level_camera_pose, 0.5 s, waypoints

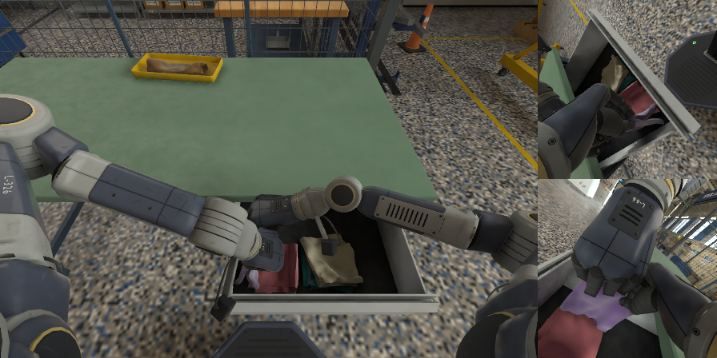R -33 538 250, -36 93 0, -93 -36 0, 0, tips 15 37 125, 21 53 126, 4 50 126, -12 47 121, -27 49 109. L -33 538 178, -33 92 19, -94 -34 0, 0, tips 14 -37 125, 21 -52 125, 5 -52 126, -12 -47 122, -28 -49 109. Base. Head 0 52. Camera 1369, 0 79 61, 100 0 0
R492634312464593500407464500000t500500500i500500500m500500500r500500500l500500500 L492634294467592519406466500000t500500500i500500500m500500500r500500500l500500500 B500500500 E500500

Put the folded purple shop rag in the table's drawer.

R507647312461592499408461500000t501514495i499492497m501495498 L507647294465592519407464500000t502487496i499506498m500503498
